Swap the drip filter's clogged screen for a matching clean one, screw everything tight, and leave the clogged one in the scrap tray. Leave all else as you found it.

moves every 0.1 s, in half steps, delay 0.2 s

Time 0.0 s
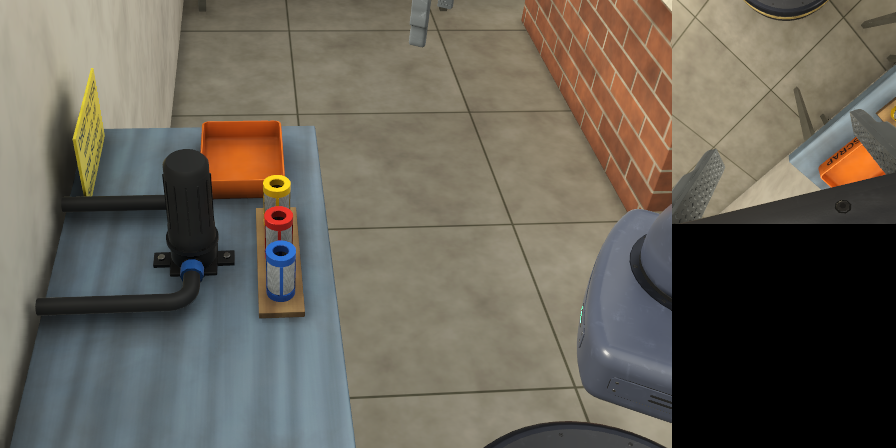C540 R536626504500600499462500408110e594535451

hold
R486500489500512500500
R462502469500528500500
R439504453500546500500
R421504441500562500500
R414504436500570500500
R414504436501572502500
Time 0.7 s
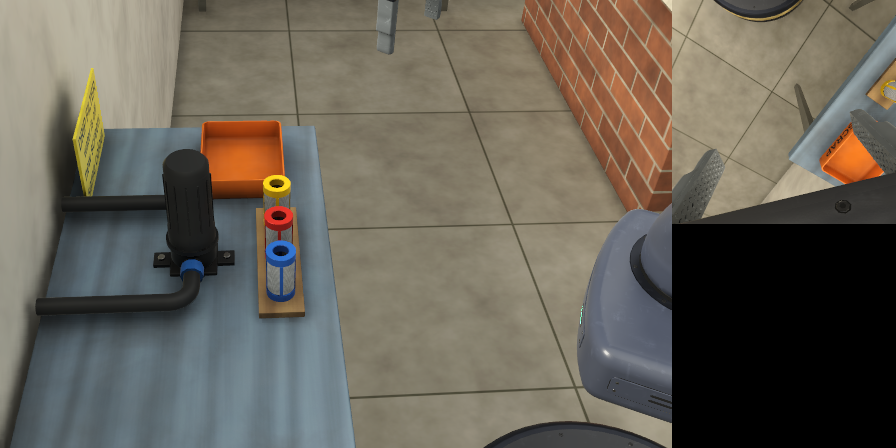C540 R524626495501600500434500425110e588537450

R414506436499572503500
R416506435499570503500
R417504437499570503500
R413504434499572503500
R414504436498572501500
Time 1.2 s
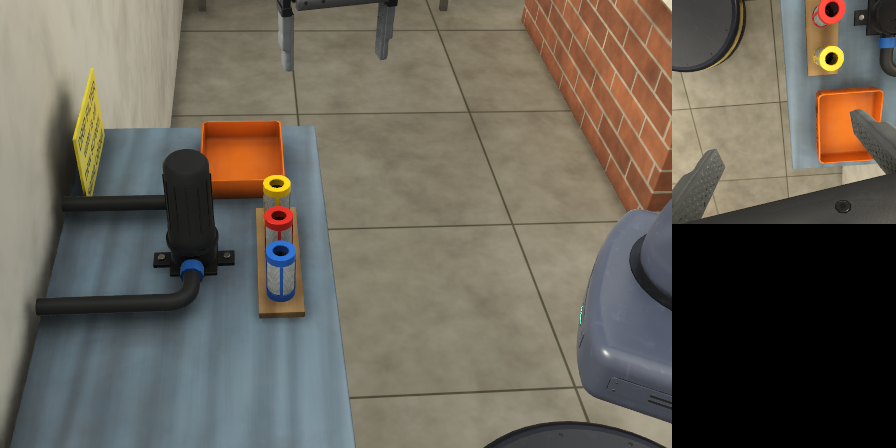C540 R497628475500600500401500490110e575542447

R417504437500572500500
R416504435501572502500
R417504437499570503500
R418508438499570503500
R417514437499572503500
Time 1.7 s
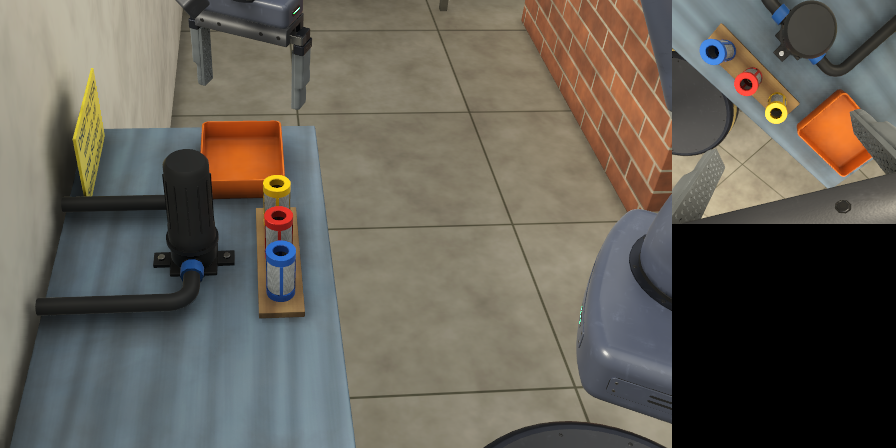C540 R476629459500600500412500548110e557552443

R435522448498564501500
R463534471500552500500
R484530490501534502500
R497514497499514503500
hold
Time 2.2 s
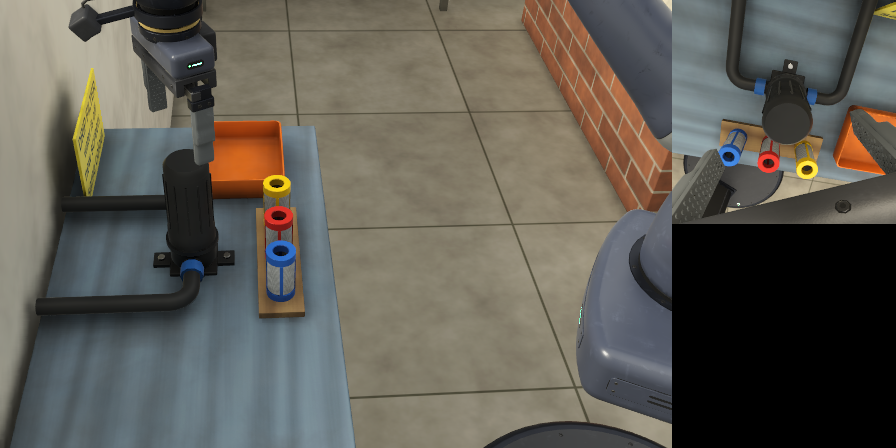C540 R461637448500600500448500585110e544565439

hold
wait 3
R505496502
hold
hold
hold
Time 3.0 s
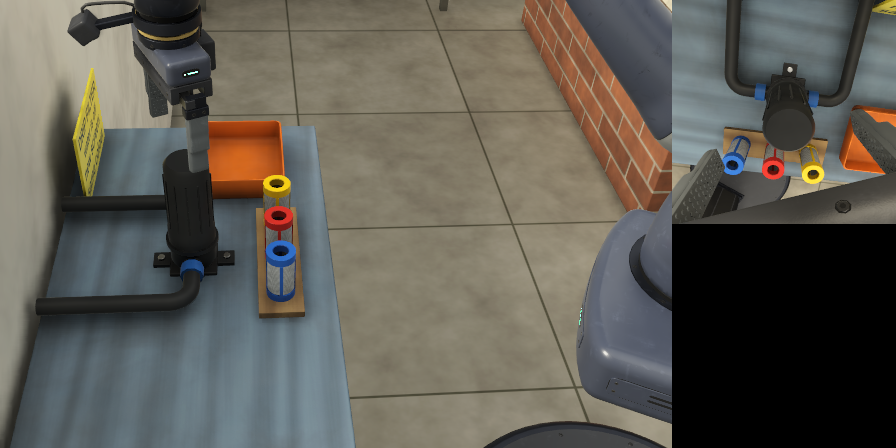C540 R461637448500600500449500586110e545565439

R505530506500500500470
R509564511
R507584510
R503584503
R503566501
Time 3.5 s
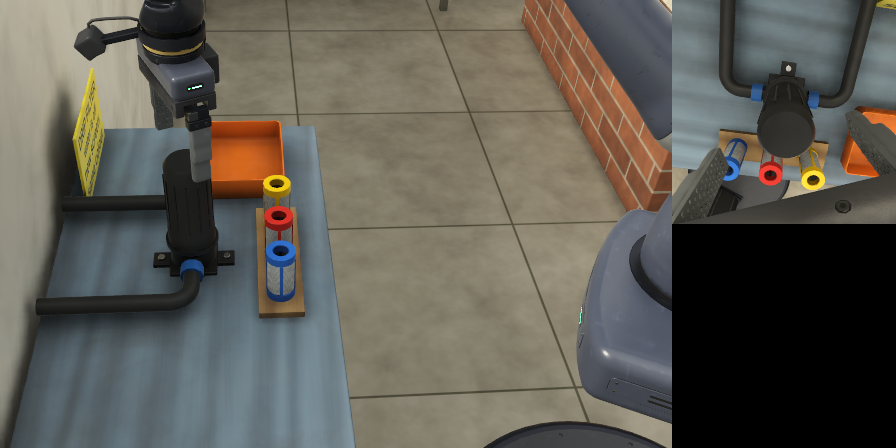C540 R462646450500600500449500586094e543567440

R503542501500500500460
R501516502500500500460
R503504501500500500460
R503498501501500502460
R501496502501500502460
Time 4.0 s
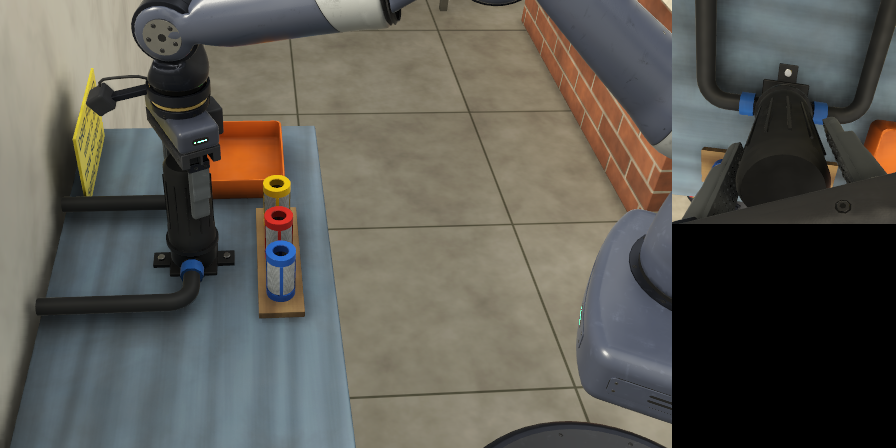C540 R462659450500600500449500586055e541570440

R501496502501500502490
R501496502501500502490
R501496502501500502490
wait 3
R503496501501454502500
R503496501501406502500
R503496501501390502500
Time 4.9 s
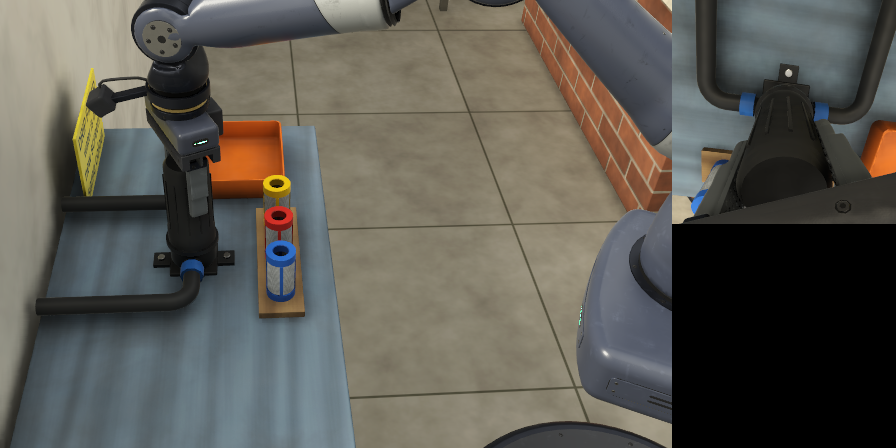C540 R462659450500600500431500573054e541570440

R501496502501388502500
R501496502501390502500
R501496502501390502500
R501496502501392502500
R501496502501392502500
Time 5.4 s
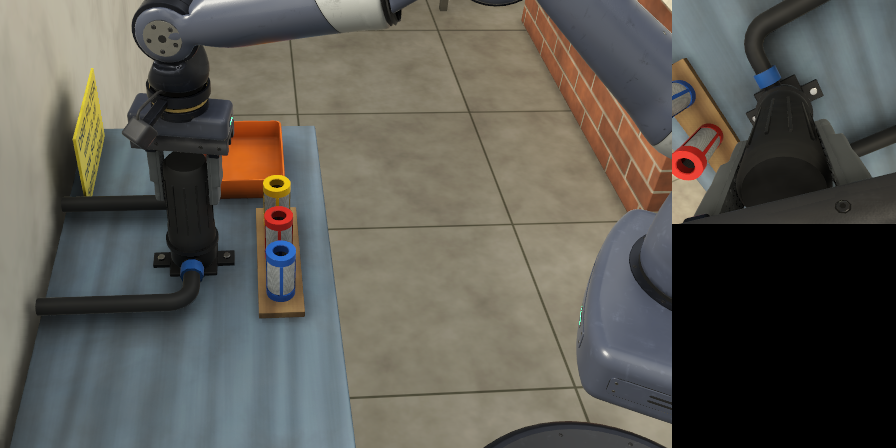C540 R462659450500600500403500477054e541570440

R501496502501388502500
R501496502501390502500
R501496502501390502500
R501496502501390502500
R501496502501388502500
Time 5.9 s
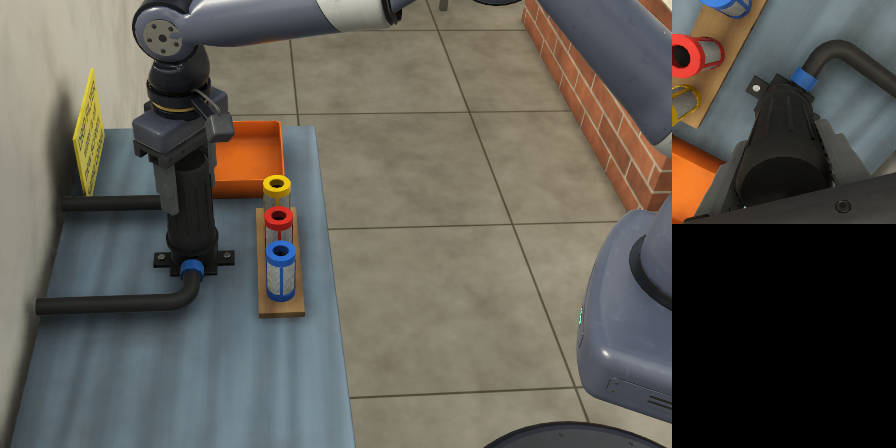C540 R462659450501600500471500404054e541570440

R501496502501390502500
R501496502501388502500
R501496502501390502500
R501496502501392502500
R501496502501390502500
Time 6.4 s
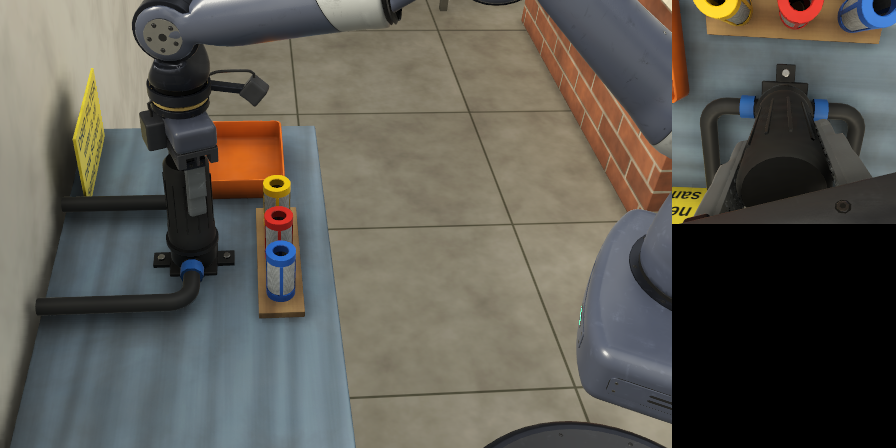C540 R462659450501600500568499427054e541570440

R501496502501390502500
R501496502501390502500
R500496500501390502500
R500496500501390502500
R501496502501390502500
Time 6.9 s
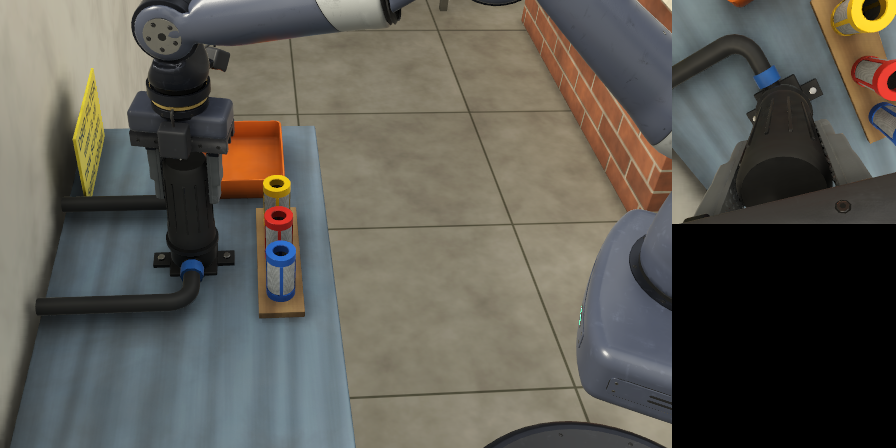C540 R462659450501600500599499512054e541570440

R501496502501398502515
R503496501501436502500
R503498501501484502500
R502500499500542500500
R502500499500588500500
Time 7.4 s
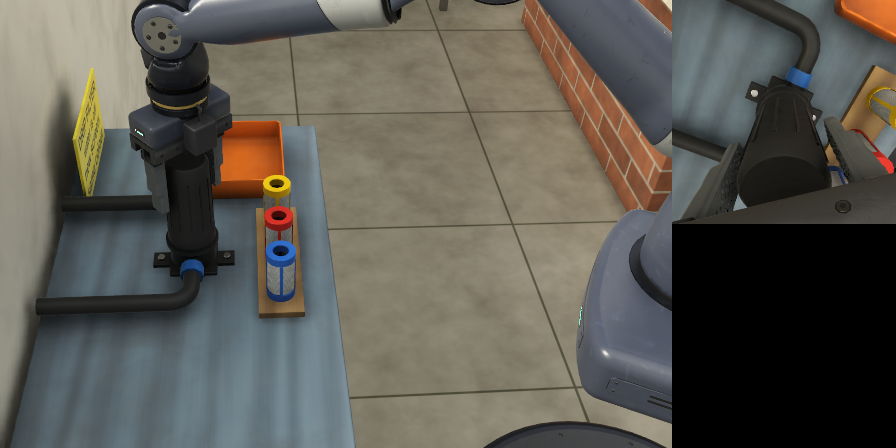C540 R462659450500600500572500569069e541570440

R503498501500608500500
R504496500498608501500
R503498501498610501500
R503500501500610500500
R503500501500610500500
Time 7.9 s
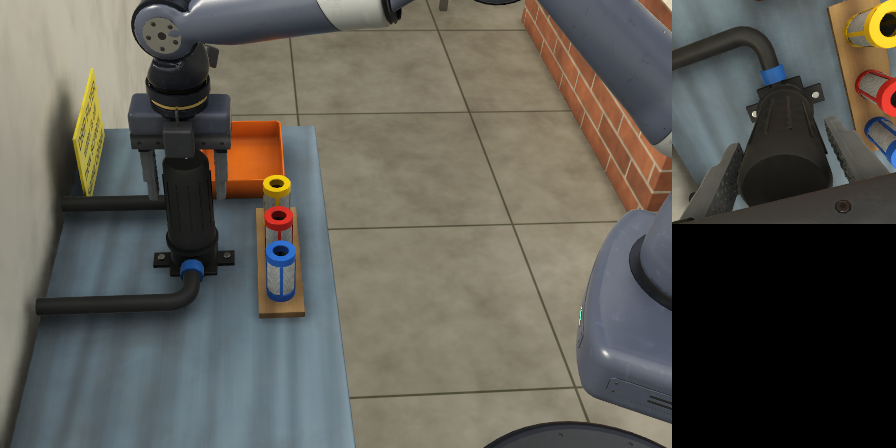C540 R462659450500600500597500476069e541570440

R503498501501610502500
R503496501501612502500
R503498501498610501500
R503498501498610501500
R503498501498612501500
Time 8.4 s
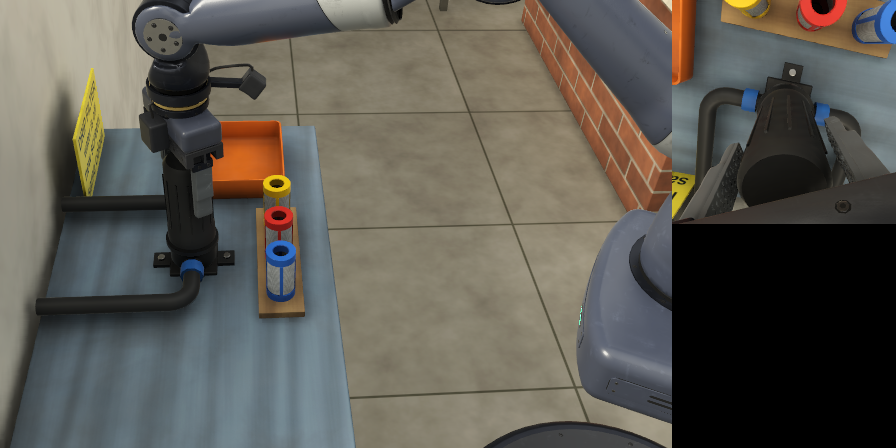C540 R462659450500600500529500404069e541570440

R502498499498612501500
R503498501500610500500
R503498501500608500500
R502498499498610501500
R503498501498608501500
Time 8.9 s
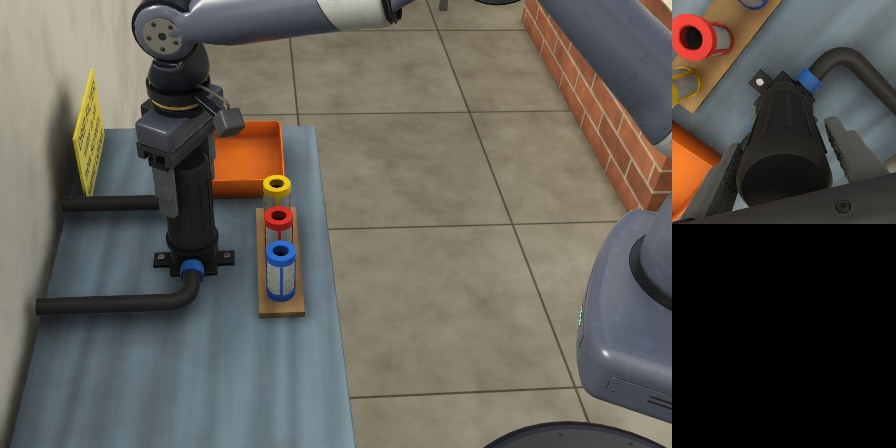C540 R462659450500600500431500428069e541570440

R503498501500608500500
R503498501500608500500
R503498501501612502500
R503498501501612502500
R502498499498608501500
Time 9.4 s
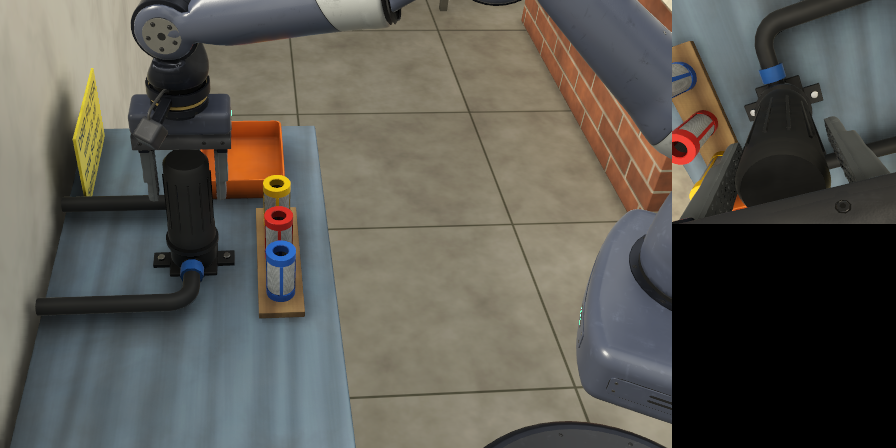C540 R462659450500600500403500523069e541570440

R503498501498610501500
R503498501500602500460
R503498501500564500460
R503500501501514502460
R503498501501458502460
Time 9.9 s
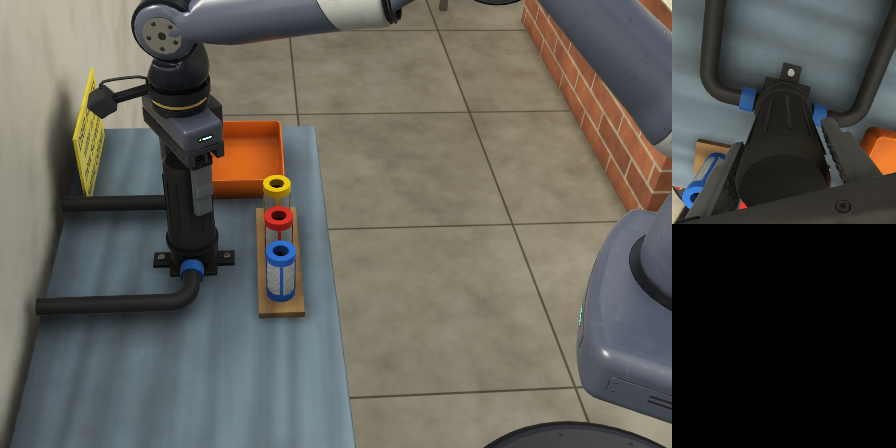C540 R462659450500600500448500586055e541570440

R503498501500412500490
R503498501500394500490
R503498501501390502490
R503498501500390500500
R503498501500390500500
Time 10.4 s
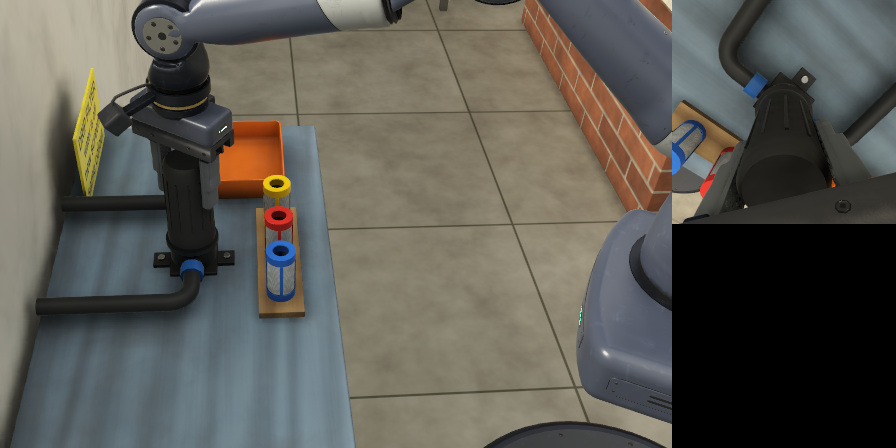C540 R462659450500600500402500518054e541570440

R503498501500390500500
R503498501500392500500
R503498501503390501500
R501498502503388501500
R501498502503392501500
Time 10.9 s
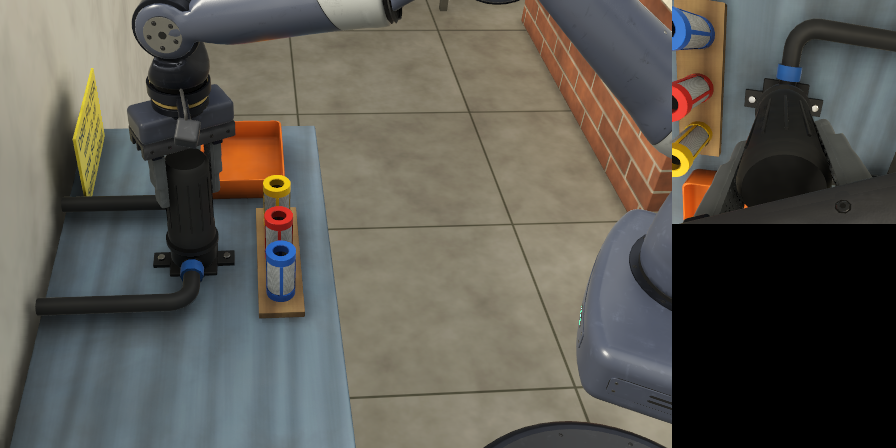C540 R462658450500600500436500423054e541570440

R501498502503392501500
R501498502503390501500
R501498502503390501500
R501498502503388501500
R501498502503388501500
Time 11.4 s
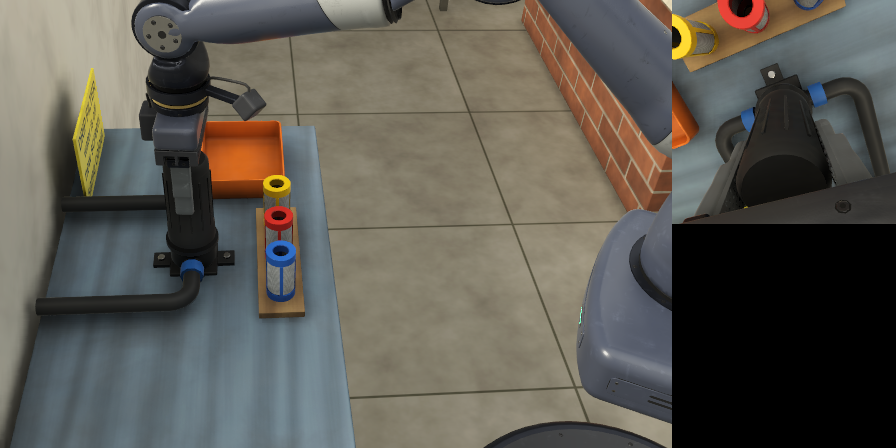C540 R462658450501600499533499406054e541570440

R501498502503392501500
R501498502503390501500
R501498502501388502500
R501498502501388502500
R501498502501388502500
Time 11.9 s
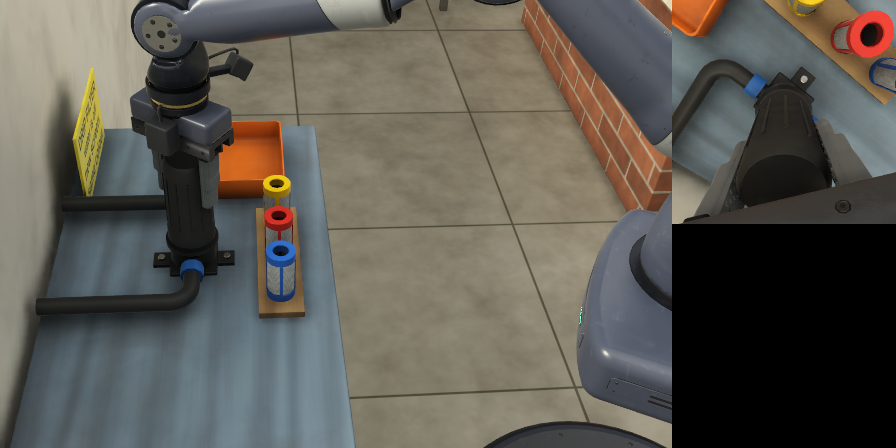C540 R462658450501600499598499480054e541570440

R501498502501388502500
R503498501501390502500
R503498501501398502500
R503498501501436502500
R501498502501478502500
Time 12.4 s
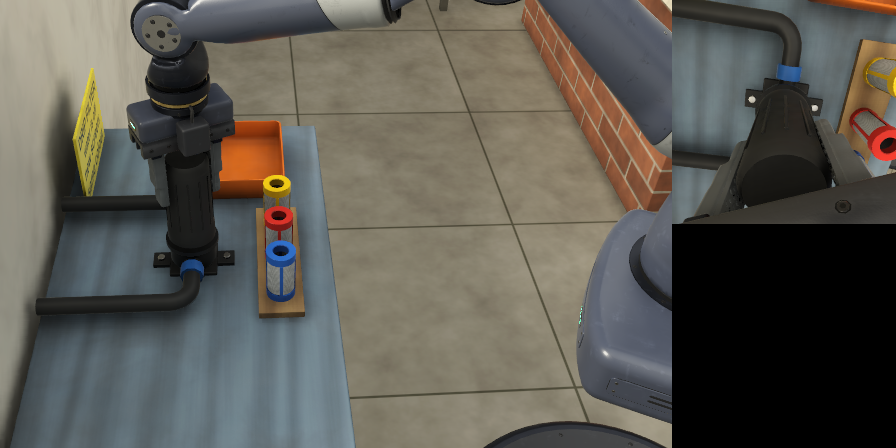C540 R462658450501600500575500566054e541570440

hold
hold
R501498502501500502515
R503498501501506502500
R503498501501546502500
R503498501501588502500
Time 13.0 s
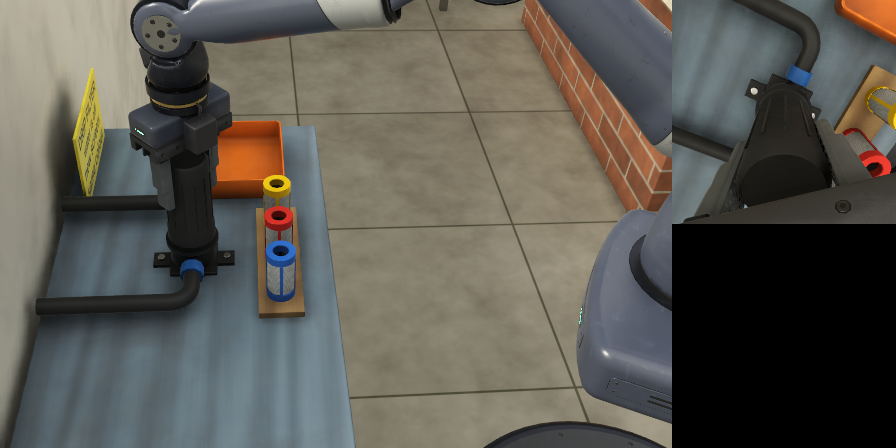C540 R462658450501600500568500573062e541570440

R503498501498608501500
R502498499498610501500
R503498501500608500500
R503498501500608500500
R503498501500610500500
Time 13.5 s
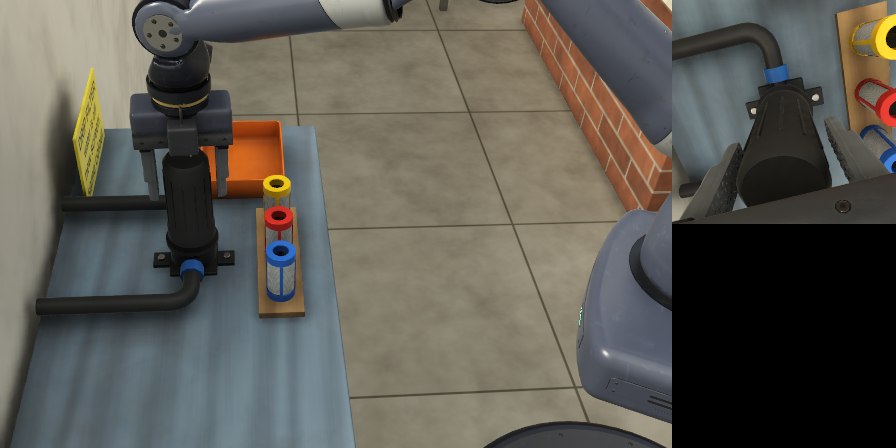C540 R462658450500600500600500497069e541570440

R503498501498612501500
R502498499499610503500
R503498501500610500500
R503498501500608500500
R503500501500608500500
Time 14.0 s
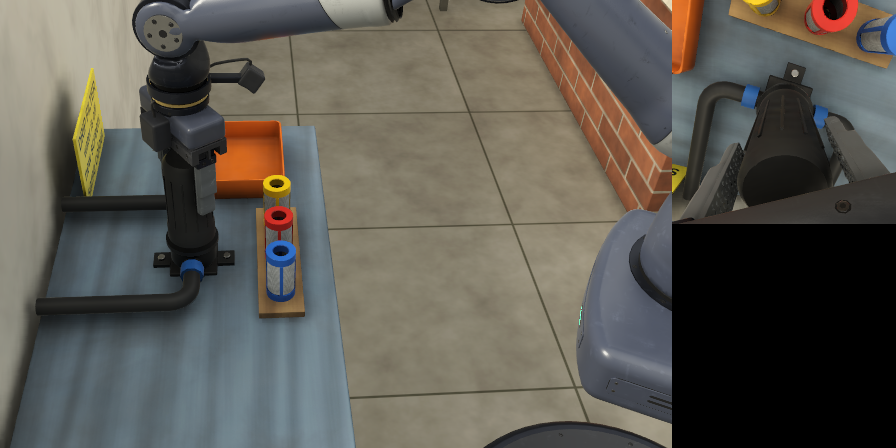C540 R462658450500600500537500407069e541570440

R502498499498610501500
R503498501498610501500
R503498501500610500500
R503498501500608500500
R503498501499610503500
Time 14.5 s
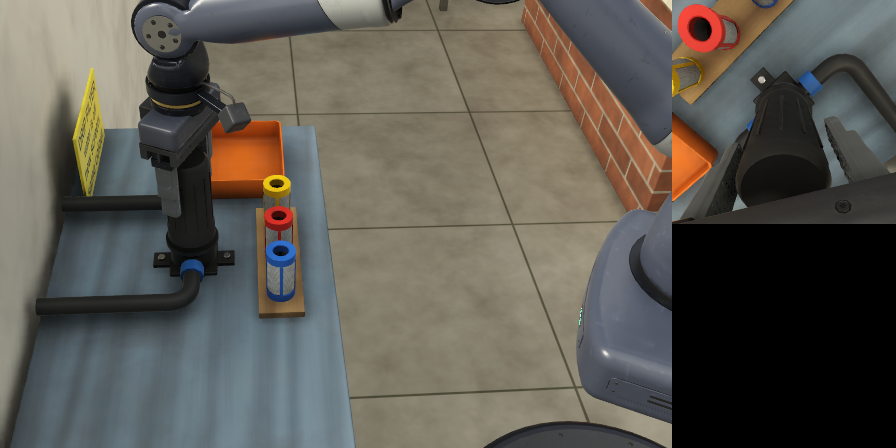C540 R462658450500600500448500415069e541570440

R503498501499610503500
R503498501500608500500
R502498499500610500500
R502498499498610501500
R503498501498608501500
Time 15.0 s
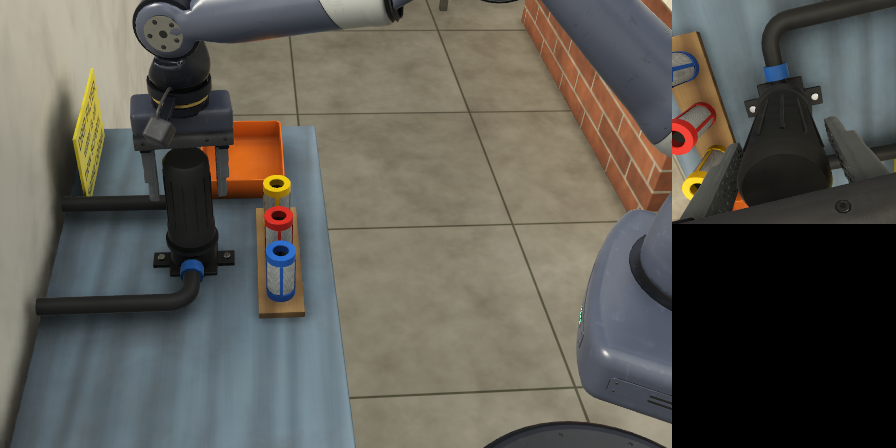C540 R462658450500600500401500513069e541570440

R502498504500608500500
R503498501500602500460
R502498499501566502460
R503498501501514502460
R503498501500456500460
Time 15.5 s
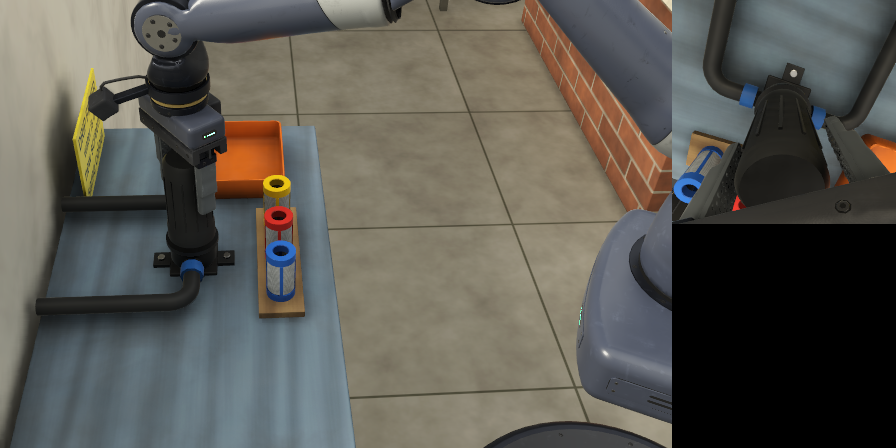C540 R462658450500600500446500584062e541570440

R503498501500412500490
R503498501502394499490
R503498501502392499490
R503498501502390499500
R503498501502390499500
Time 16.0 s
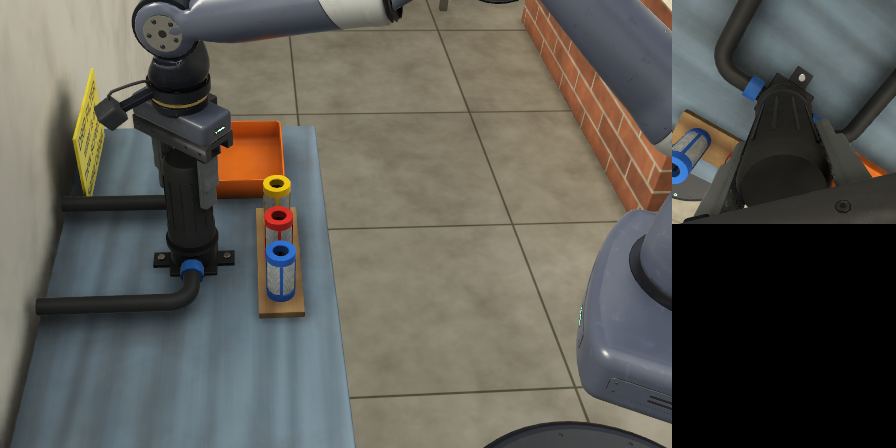C540 R462658450500600500407500538054e541570440

R503498501502388499500
R501498502503390501500
R501498502503390501500
R501498502503390501500
R501498502503392501500
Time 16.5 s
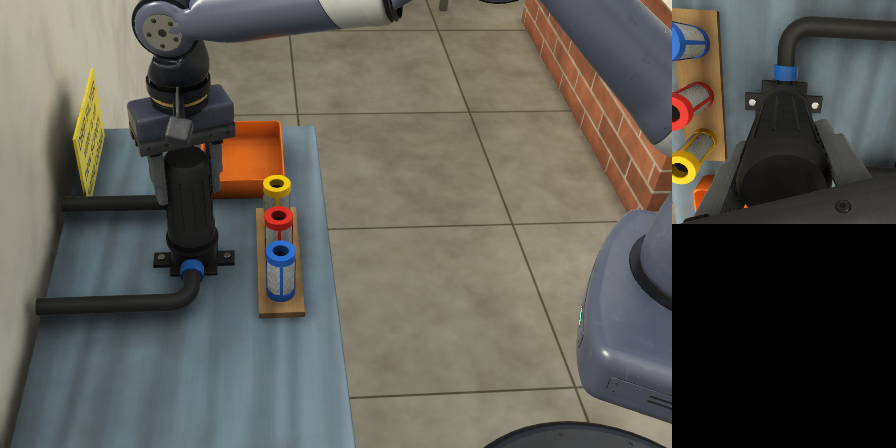C540 R462658450500600499428500431054e541570440

R501498502503390501500
R501498502503388501500
R501498502503388501500
R501498502503390501500
R501498502501390502500
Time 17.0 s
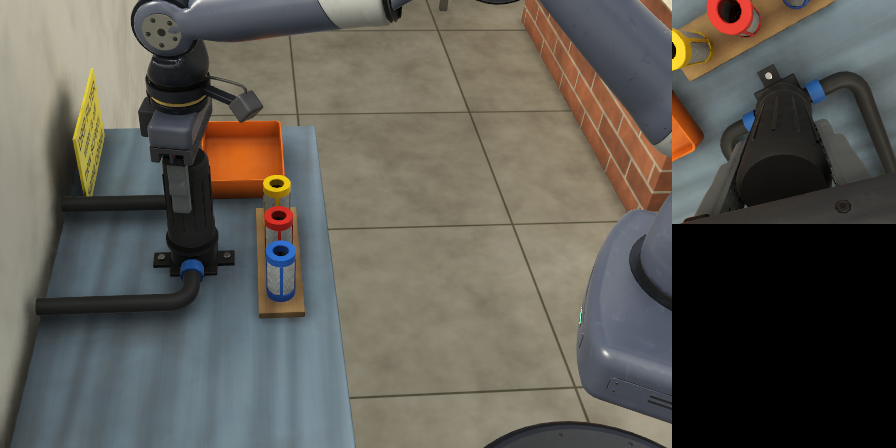C540 R462658450501600499513499401054e541570440

R501498502501390502500
R501498502501390502500
R501498502501392502500
R501498502501392502500
R501498502501390502500
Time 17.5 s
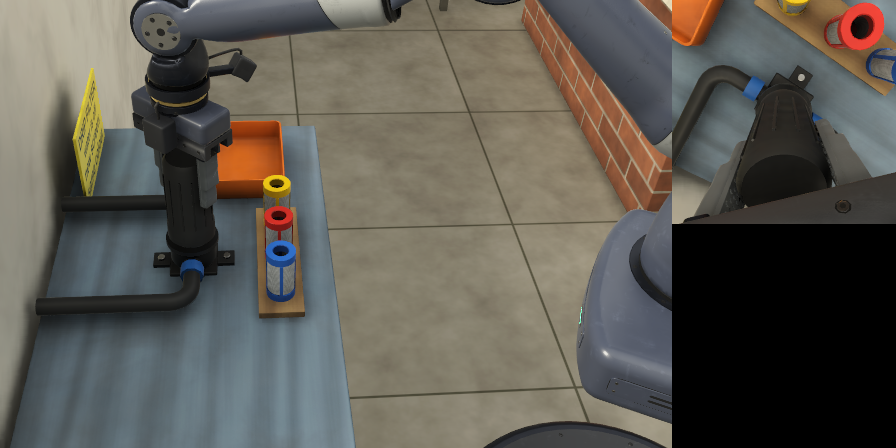C540 R462658450501600500592499461054e541570440

R503498501501390502500
R503498501501390502500
R503498501501396502500
R503498501501436502500
R503498501501476502500
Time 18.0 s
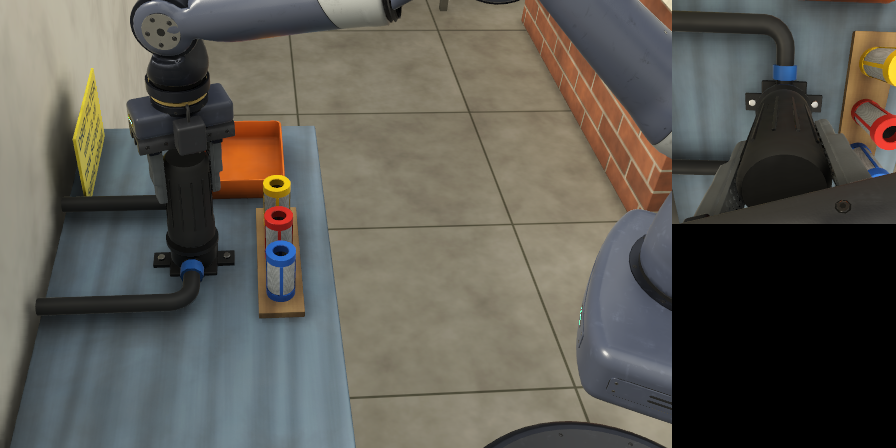C540 R462657450501600500575499566054e541570440

hold
hold
R503498501501500502515
R503498501501506502500
R501498502501546502500
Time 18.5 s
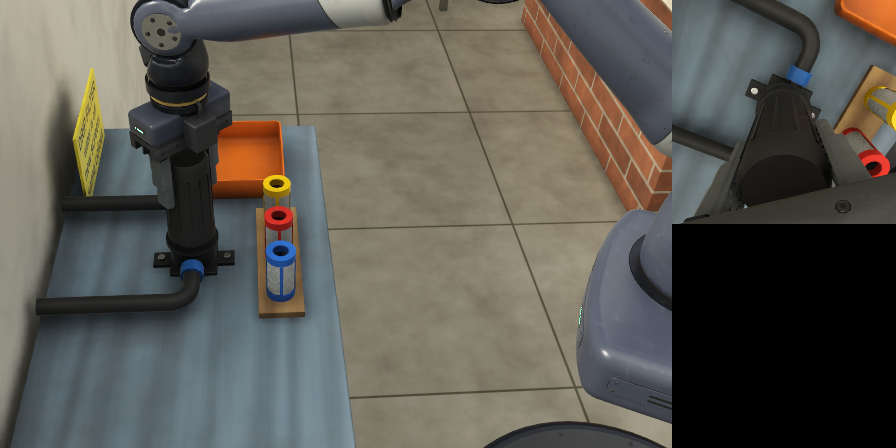C540 R462657450501600500568500573054e541570440

R501498502499588503500
R503498501498606501500
R503498501498608501500
R502498499500610500500
R502498499500610500500
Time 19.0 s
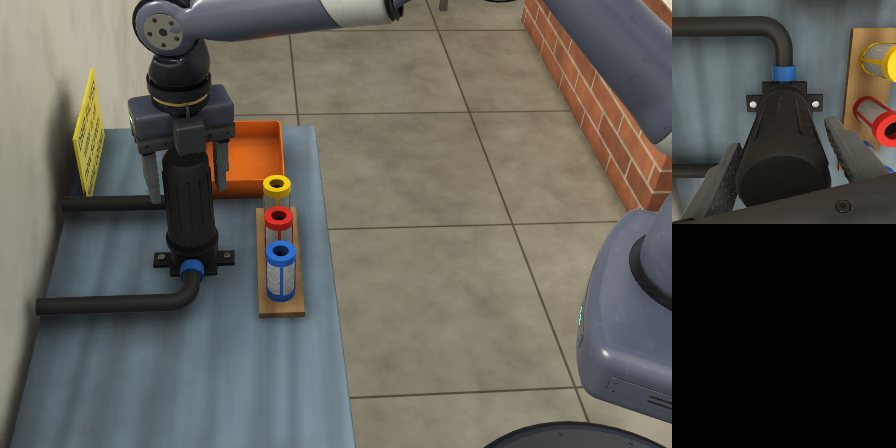C540 R462658450500600500600500507069e541569440

R503498501500610500500
R503498501498610501500
R503498501498610501500
R503498501500610500500
R503498501500610500500
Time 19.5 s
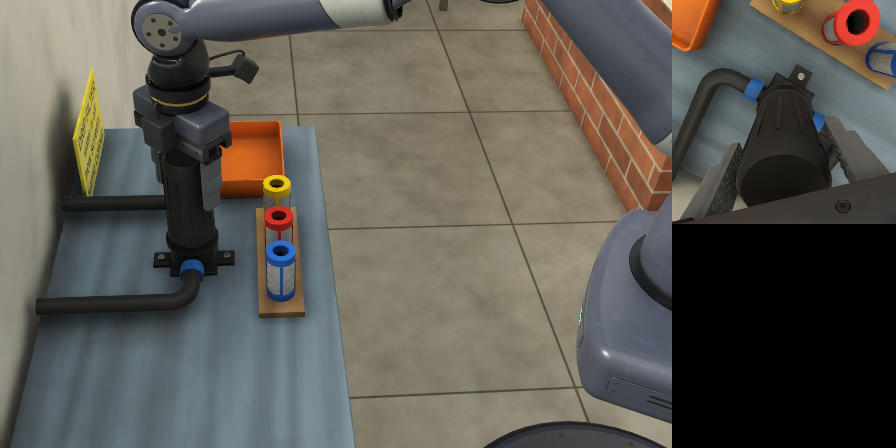C540 R462657450500600500556500417069e541569440

R503498501500610500500
R503498501499610503500
R503498501499610503500
R503498501498612501500
R501498502500610500500
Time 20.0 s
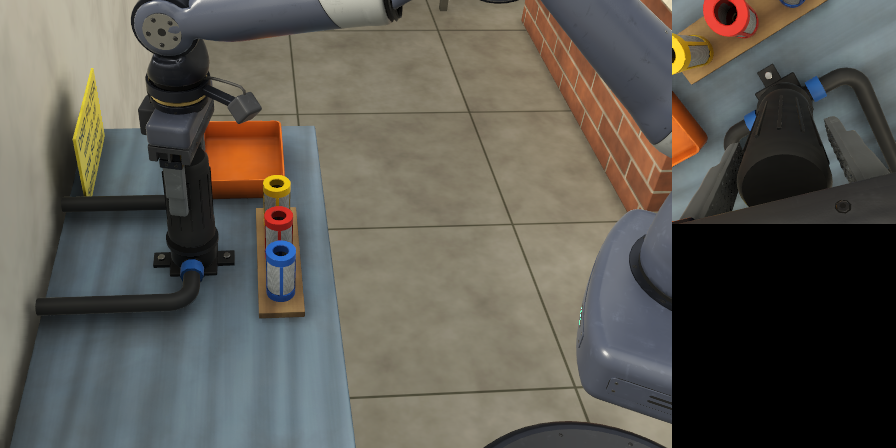C540 R462657450500600500457500410069e542569440

R503498501500608500500
R502498499498610501500
R502498499498610501500
R503498501500610500500
R503498501500608500500
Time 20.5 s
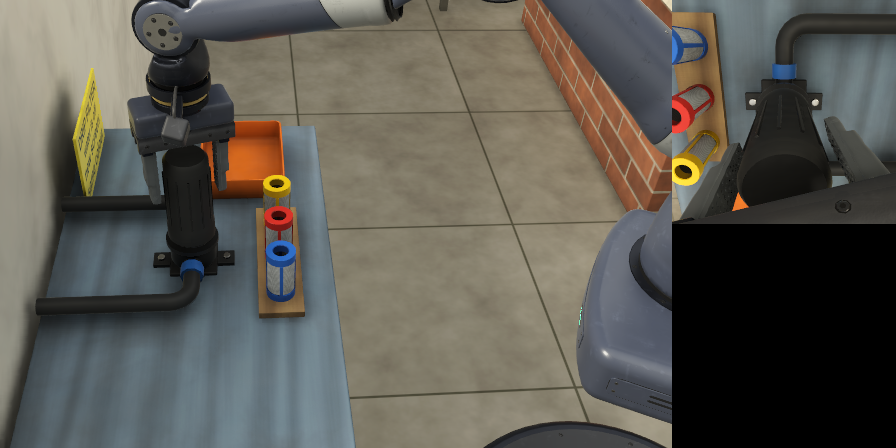C540 R462657450500600500400500492069e541569440

R503498501499610503500
R503500501499610503500
R503498501500602500460
R503498501500566500460
R502498499500516500460
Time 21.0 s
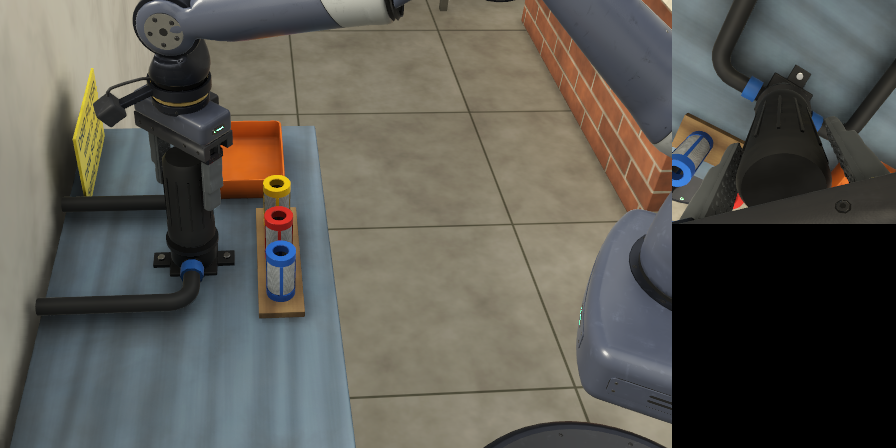C540 R462658450500600500433500574069e541569440

R503498501500458500460
R501498502500412500490
R501498502500392500490
R503498501500390500490
R503498501502390499500
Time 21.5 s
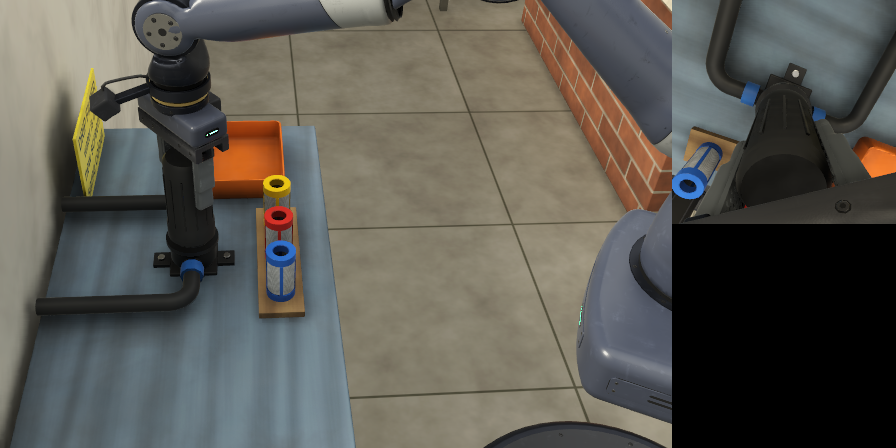C540 R462657450500600500412500547054e541570440

R503498501502390499500
R503498501502388499500
R503498501503388501500
R503498501503390501500
R503498501503392501500
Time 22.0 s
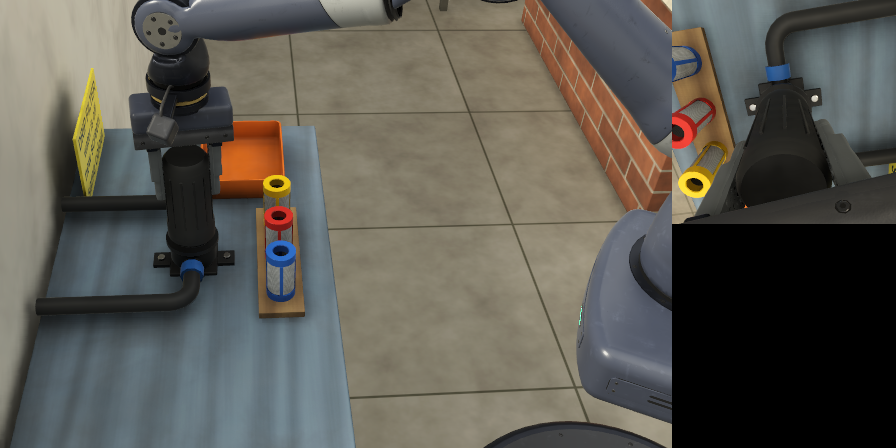C540 R462657450500600499415500447054e541569440

R503498501503392501500
R503498501503390501500
R503498501503388501500
R503498501503390501500
R503498501503390501500
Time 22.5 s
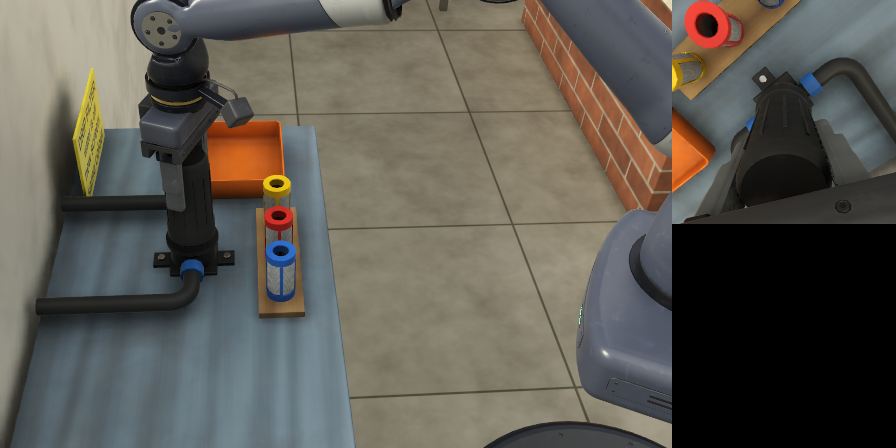C540 R462657450501600499491499400054e541570440

R503498501503392501500
R503498501501390502500
R503498501501390502500
R501498502501388502500
R501498502501392502500
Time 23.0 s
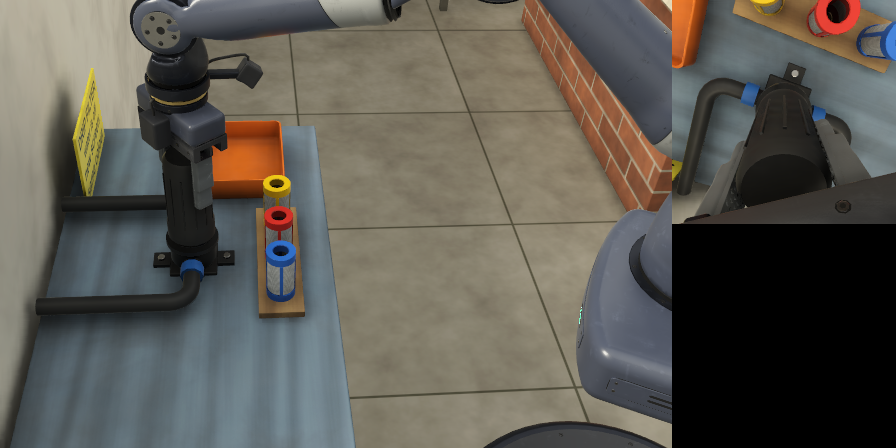C540 R462657450501600500588499452054e541570440

R501498502501388502500
R501498502501392502500
R503498501501390502500
R503496501501398502500
R501492502501436502500
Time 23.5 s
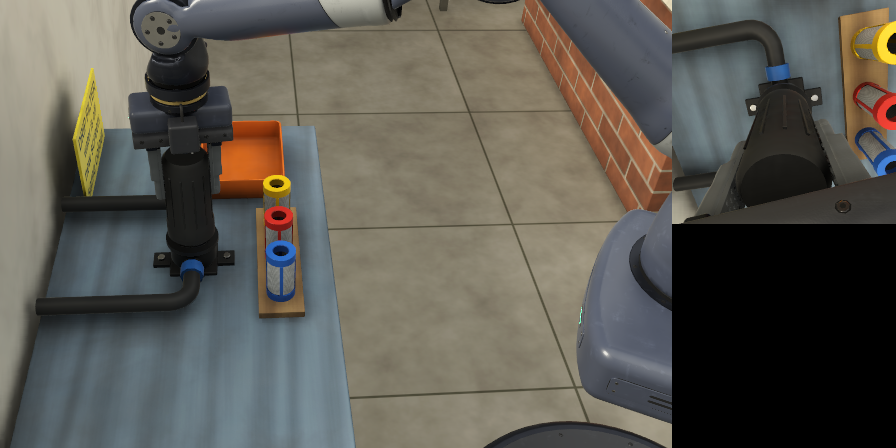C540 R462657450501600500591500542054e541569440

R501488502500478500500
hold
hold
hold
R504468500500506500500
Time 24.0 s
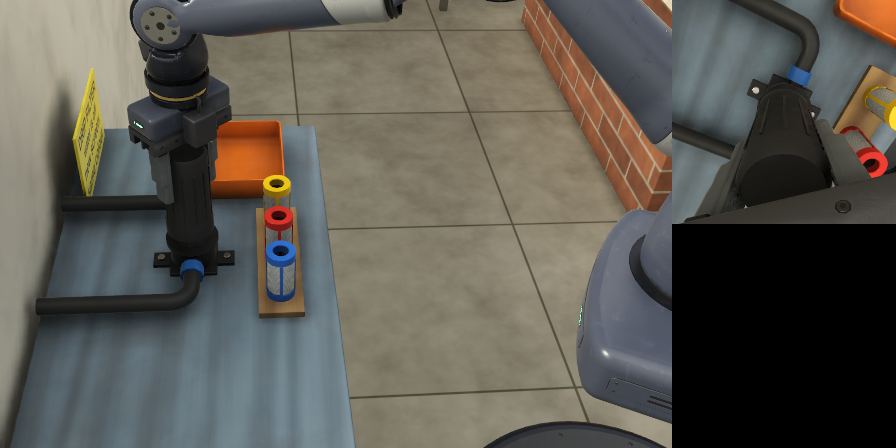C540 R462656450500600500568500573054e542569440

R504436500500518500500
R503412501501542502500
R503408501500564500500
R504416498498572501500
R503432492498574501500
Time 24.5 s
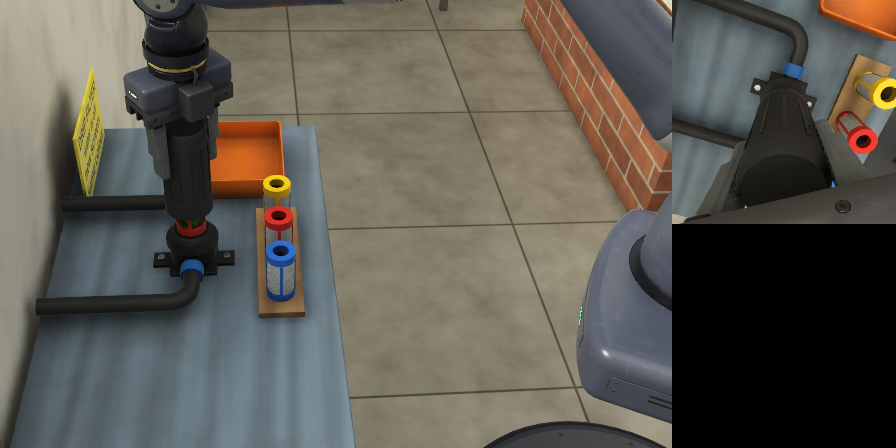C540 R462639450500600500587500550054e545564440

R504462461500574500500
R507490427500576500500
R508518411500574500500
R507538409498574501500
R506556416498574501500
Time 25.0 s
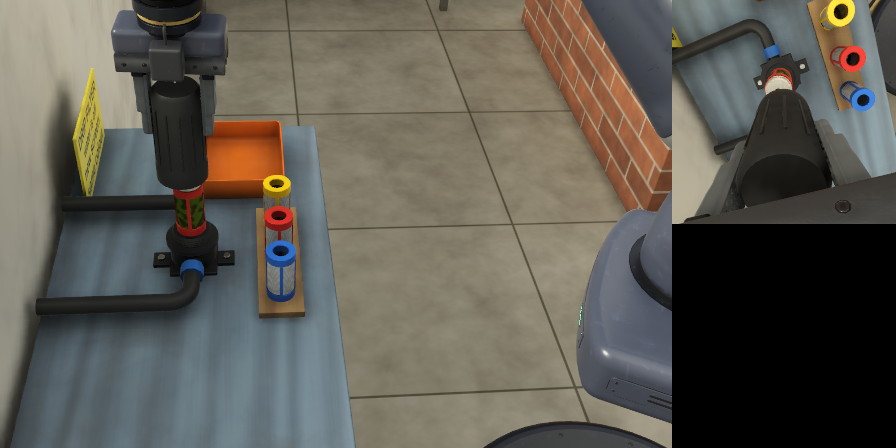C540 R462631439500600501599500488054e547561433

R505564423498574501500
R505566423498574501500
R507568422498576501500
R506572430498576501500
R505572443498572501500
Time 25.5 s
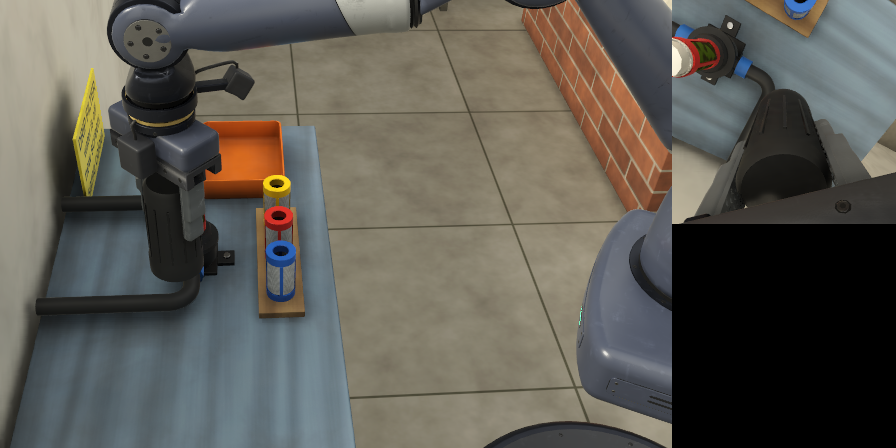C540 R463648416500600500568500427054e544565423

R505566463498562501500
R503550483498548501500
R502526495498528501500
R502506499
hold
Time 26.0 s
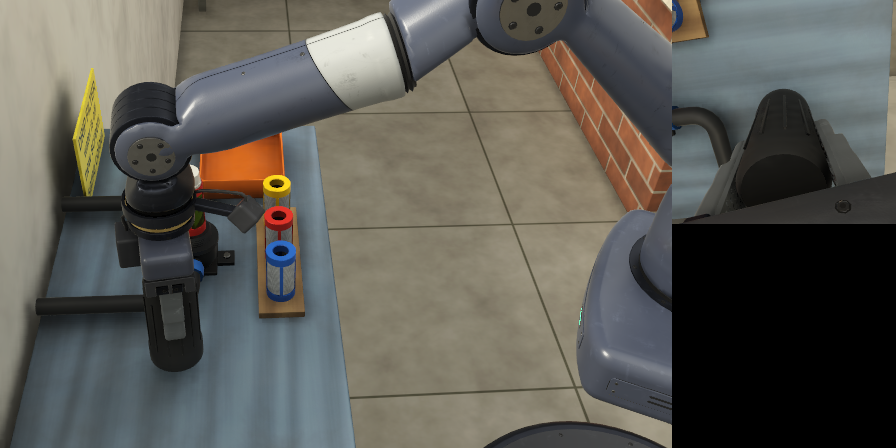C540 R464665405500600500518500402054e540572418

hold
R501510502
R501522502
R501524502
R503516501
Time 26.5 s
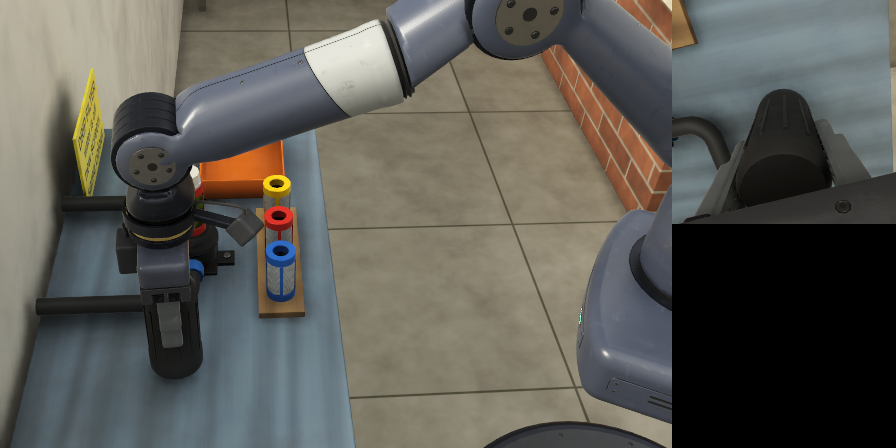C540 R464668405500600500517500401054e540573418

hold
hold
R503500501502500499512
hold
hold
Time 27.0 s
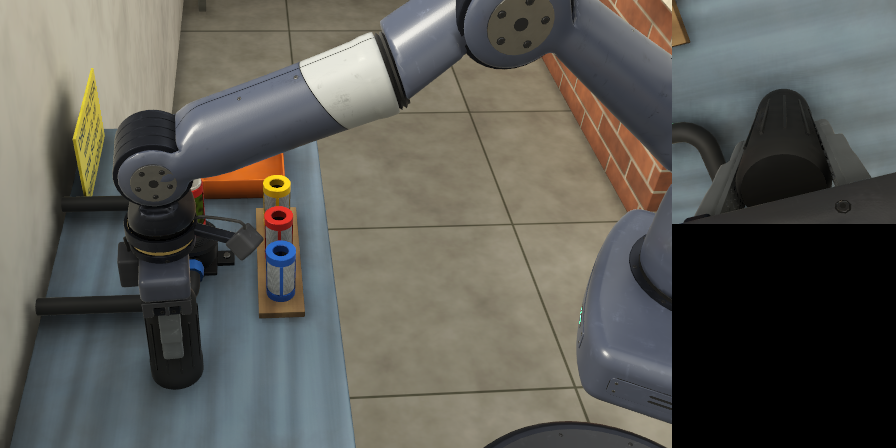C540 R464670405500600500517500401059e539574418

hold
R503492501
R503468501
R503440501498502501500
R503422501498512501500
